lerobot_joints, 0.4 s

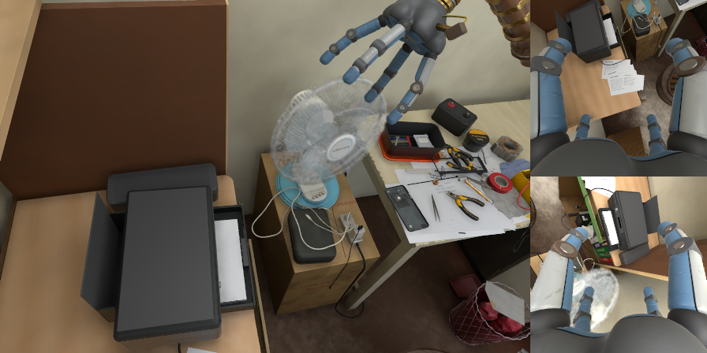R joints 54 82 -55 95 104 -87 56, 746 -234 1240, 26 62 -74, 96 -27 11, 163, tips 0 -84 188, 98 1 184, 0 98 184, -98 0 184. L joints 91 74 -47 118 114 -97 99, 505 456 1237, 40 -53 -75, -46 -82 34, 195, tips 0 110 179, 110 0 179, 0 -110 179, -110 0 179. Torso joints 277. Camera 656 357 1663, 25 -54 -80, -84 -53 9
{"right_j1.pos": 53.7, "right_j2.pos": 82.5, "right_j3.pos": -55.2, "right_j4.pos": 94.9, "right_j5.pos": 103.9, "right_j6.pos": -87.3, "right_j7.pos": 56.2, "right_grip.pos": 84, "right_thumb_x.pos": 0.0, "right_thumb_y.pos": -84.5, "right_thumb_z.pos": 188.0, "right_index_x.pos": 98.5, "right_index_y.pos": 0.9, "right_index_z.pos": 183.9, "right_middle_x.pos": 0.0, "right_middle_y.pos": 98.4, "right_middle_z.pos": 183.9, "right_ring_x.pos": -98.4, "right_ring_y.pos": 0.4, "right_ring_z.pos": 183.9, "left_j1.pos": 90.8, "left_j2.pos": 73.6, "left_j3.pos": -47.2, "left_j4.pos": 118.1, "left_j5.pos": 114.2, "left_j6.pos": -96.9, "left_j7.pos": 99.3, "left_grip.pos": 100, "left_thumb_x.pos": 0.0, "left_thumb_y.pos": 109.8, "left_thumb_z.pos": 178.8, "left_index_x.pos": 109.9, "left_index_y.pos": 0.0, "left_index_z.pos": 178.8, "left_middle_x.pos": 0.0, "left_middle_y.pos": -109.9, "left_middle_z.pos": 178.8, "left_ring_x.pos": -109.9, "left_ring_y.pos": 0.0, "left_ring_z.pos": 178.8, "t1.pos": 276.8}

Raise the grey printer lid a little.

{"right_j1.pos": 53.8, "right_j2.pos": 82.4, "right_j3.pos": -55.2, "right_j4.pos": 94.9, "right_j5.pos": 103.9, "right_j6.pos": -87.3, "right_j7.pos": 56.1, "right_grip.pos": 0, "right_thumb_x.pos": 0.0, "right_thumb_y.pos": 24.3, "right_thumb_z.pos": 163.4, "right_index_x.pos": 38.1, "right_index_y.pos": 5.2, "right_index_z.pos": 190.4, "right_middle_x.pos": -0.7, "right_middle_y.pos": 38.0, "right_middle_z.pos": 190.4, "right_ring_x.pos": -38.0, "right_ring_y.pos": 3.8, "right_ring_z.pos": 190.4, "left_j1.pos": 90.8, "left_j2.pos": 73.6, "left_j3.pos": -47.2, "left_j4.pos": 118.0, "left_j5.pos": 114.2, "left_j6.pos": -96.9, "left_j7.pos": 99.3, "left_grip.pos": 100, "left_thumb_x.pos": 0.0, "left_thumb_y.pos": 109.8, "left_thumb_z.pos": 178.8, "left_index_x.pos": 109.9, "left_index_y.pos": 0.0, "left_index_z.pos": 178.8, "left_middle_x.pos": 0.0, "left_middle_y.pos": -109.9, "left_middle_z.pos": 178.8, "left_ring_x.pos": -109.9, "left_ring_y.pos": 0.0, "left_ring_z.pos": 178.8, "t1.pos": 276.8}
